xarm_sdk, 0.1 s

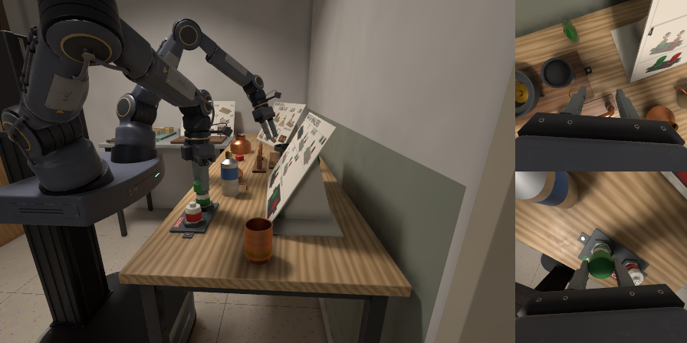R 376 -81 86, -1 0 -100, 63 -78 -1, 43. L 575 323 159, 37 -18 -91, -42 -91 0, 53. Base. Camera 581 -746 337, -6 95 -30, 100 6 0
right.set_servo_cartesian([376.2, -80.9, 86.2, -179.5, 0.1, 38.7])
right.set_gripper_position(332)
left.set_servo_cartesian([575.4, 322.6, 158.8, 179.7, -24.1, -24.8])
left.set_gripper_position(410)
base.move(0.0, 0.0, 0.0)

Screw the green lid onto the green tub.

right.set_servo_cartesian([377.4, -79.9, 84.1, -180.1, 0.0, 44.2])
right.set_gripper_position(258)
left.set_servo_cartesian([575.4, 322.8, 158.7, 179.7, -24.0, -24.8])
base.move(0.1, 0.0, 0.0)
